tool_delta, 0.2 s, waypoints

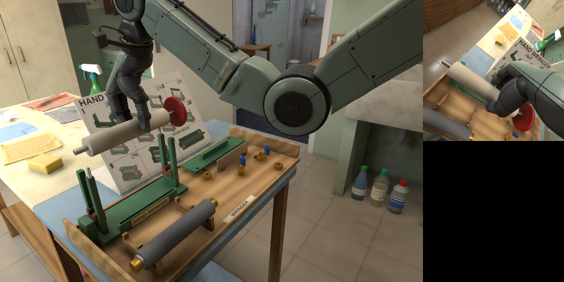R -178 250 594, 25 95 -20, -72 32 61, 35, tips 20 30 148, 31 84 150, 8 84 150, -13 52 67. Base. Camera 1282, -2 45 89, 100 4 0

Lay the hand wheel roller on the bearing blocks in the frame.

R496536527501501500485t503529491i498484496m499484495r500500500 B500500500
